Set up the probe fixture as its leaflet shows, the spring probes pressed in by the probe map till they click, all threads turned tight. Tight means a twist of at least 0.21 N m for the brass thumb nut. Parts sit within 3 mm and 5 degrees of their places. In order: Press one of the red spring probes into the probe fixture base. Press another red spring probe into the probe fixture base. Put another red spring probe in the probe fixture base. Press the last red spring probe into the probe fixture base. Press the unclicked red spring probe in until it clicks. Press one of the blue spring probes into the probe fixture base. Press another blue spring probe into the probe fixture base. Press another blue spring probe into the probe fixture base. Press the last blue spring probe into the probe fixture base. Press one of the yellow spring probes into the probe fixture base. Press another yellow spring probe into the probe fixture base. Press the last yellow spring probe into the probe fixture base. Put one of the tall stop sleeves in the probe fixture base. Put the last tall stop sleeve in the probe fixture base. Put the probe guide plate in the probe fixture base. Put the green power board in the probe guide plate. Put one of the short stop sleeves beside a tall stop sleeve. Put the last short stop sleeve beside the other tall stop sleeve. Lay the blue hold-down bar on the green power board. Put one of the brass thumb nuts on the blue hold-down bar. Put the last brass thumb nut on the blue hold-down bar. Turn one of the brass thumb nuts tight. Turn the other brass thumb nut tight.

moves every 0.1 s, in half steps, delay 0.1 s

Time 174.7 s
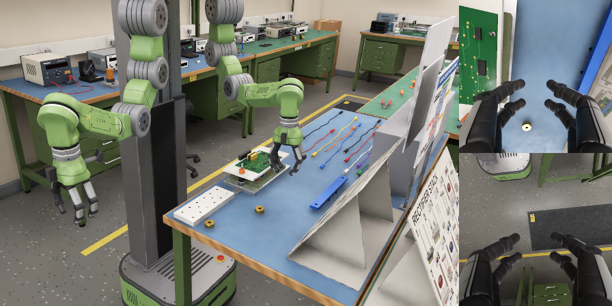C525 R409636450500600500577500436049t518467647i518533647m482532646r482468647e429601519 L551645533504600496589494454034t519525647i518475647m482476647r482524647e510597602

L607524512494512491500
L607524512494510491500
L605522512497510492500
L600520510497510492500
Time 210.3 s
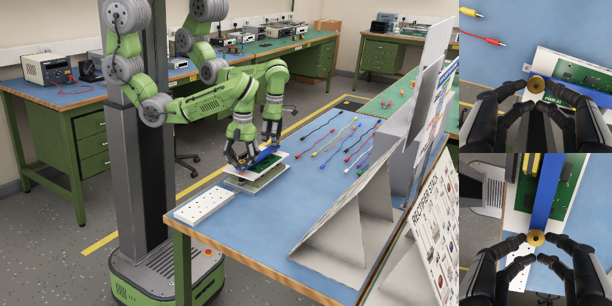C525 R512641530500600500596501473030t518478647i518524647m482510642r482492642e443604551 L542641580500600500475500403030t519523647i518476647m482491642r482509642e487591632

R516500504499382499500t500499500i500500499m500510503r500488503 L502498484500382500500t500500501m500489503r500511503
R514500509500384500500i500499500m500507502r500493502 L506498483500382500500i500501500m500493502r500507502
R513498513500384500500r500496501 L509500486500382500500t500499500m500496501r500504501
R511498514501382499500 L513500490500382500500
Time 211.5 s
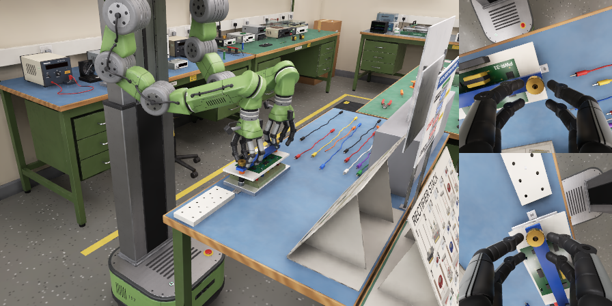C525 R517641537500600500434500575037t518474647i518526647m482525646r482474646e444594553 L550641576500600500573500568036t519526647i518474647m482474646r482526647e495601625

R482498507501384499500e493508501 L504500518500384500500e499500504
R480498503500384500500e493508501 L501498518500382500500e496498507
R480500500499382499500e494508500 L496498518500382500500e494498508
R480500497499382499500e493508501 L493500518500382500500e491502508
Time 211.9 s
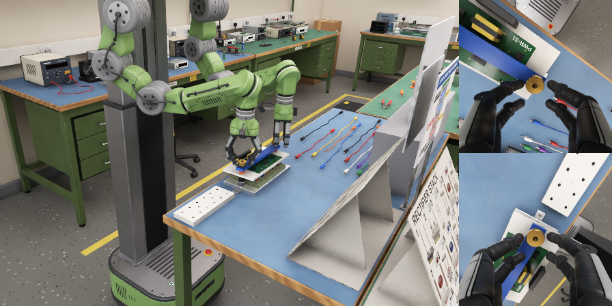C525 R514641538500600500400500501037t518474647i518526647m482525646r482474646e441595554 L551641579500600500497500600036t519526647i518474647m482474646r482526647e494601626

R480500494500382500500e493508501 L490498515500382500500e490502510
R485500490500382500500e496506499 L486498514500382500500e489500508
R487498487500390500500e499504499 L486498511500390500500e487496510
R492498491500430500500 L490500507500430500500e491496506
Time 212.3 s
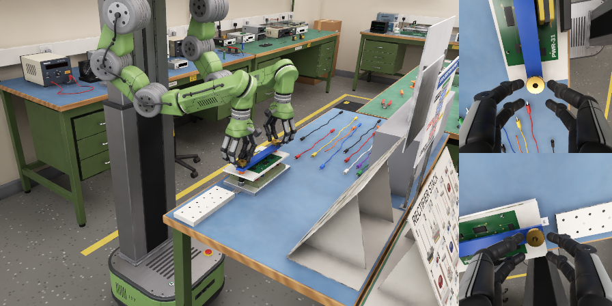C525 R511641537500600500434500425037t518474647i518526647m482525646r482474646e438597554 L549641582500600500423500563036t519526647i518474647m482474646r482526647e492601628

hold
R499500501500496500500 L497500500500496500500
R499500501
hold
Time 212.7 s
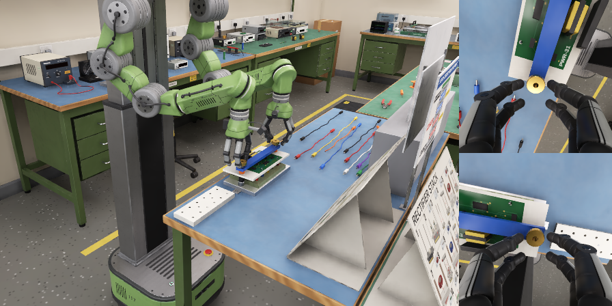C525 R510641536500600500460500408037t518474647i518526647m482525646r482474646e437597554 L548641583500600500407500536036t519526647i518474647m482474646r482526647e491601629

Rt500503500i500497500m500498500r500502500 Lt500497500i500503500m500502500r500497500
Rt500509500i500492500m500492500r500508500 Lt500491500i500508500m500508500r500492500
Rt500506500i500494500m500495500r500506500 Lt500494500i500506500m500506500r500495500
Rt500507498i500489497m500489497r500511497 Lt500493498i500511497m500511497r500489497
Rt500516493i500477490m500478491r500522491 Lt500485494i500523491m500522491r500478491
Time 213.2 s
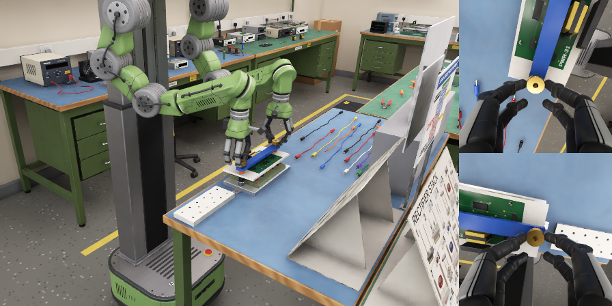C525 R510641536500600500460500408027t518479647i518522647m482520646r482480646e437597554 L548641583500600500407500537026t519521647i518478647m482480646r482520647e491601629

Rt500525488i500465482m500467483r500532483 Lt500475488i500535482m500532483r500467483
R499498501500504500500t500525488i500464481m500472485r500527485 L499498501500504500500t500475487i500536480m500527484r500473484
R501498504500528500500t500527487i500462480m500479488r500521488 L501498499500528500500t500472487i500537480m500522488r500478488
R504498507500556500500r500521489 L504498496500556500500
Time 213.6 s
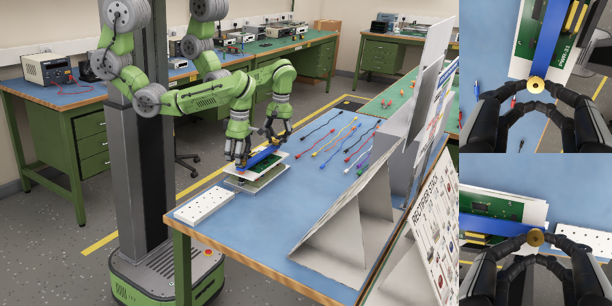C525 R510641536499600500459500409023t518481646i518520646m482505640r482495640e437597554 L548641583500600500407500537022t519519646i518481646m482495640r482505640e491601629

R507498510500586500500 L507498493500588500500i500538480
R511498511499608499500 L509498489500608500500
R514498509499618499500 L507498485500618500500
R516498504500620500500 L503498483500622500500
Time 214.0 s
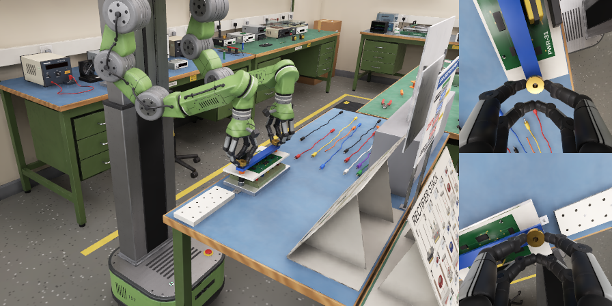C525 R512641538500600500411500454022t518481646i518520646m482505641r482495641e439599554 L550641581500600500451500587022t519518646i518480646m482495641r482505641e492598628

R517498500500620500500 L499498482500622500500
R517498497500620500500 L495498483499620501500
R516498493500620500500 L490498484499620501500e500476497
R513498490500620500500e517496495 L487498484500622500500e499484499
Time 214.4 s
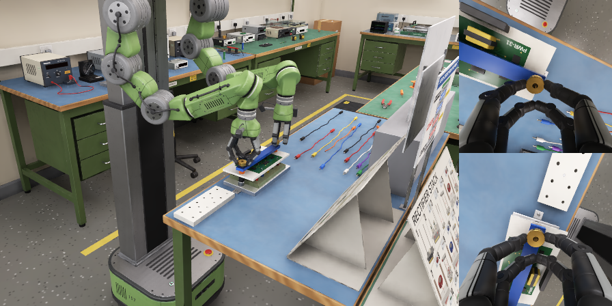C525 R516641538500600500408499539022t518482646i518520646m482505641r482495641e444602553 L551641577499600500535500594022t519518646i518480646m482495641r482505641e494595626

R510498487500620500500 L485498487500622500500
R507498485499620499500 L480498491500620500500e491478503
R503498483499620499500 L479498496500620500500e489474506
R499498482500618500500 L479498498500622500500e489478508
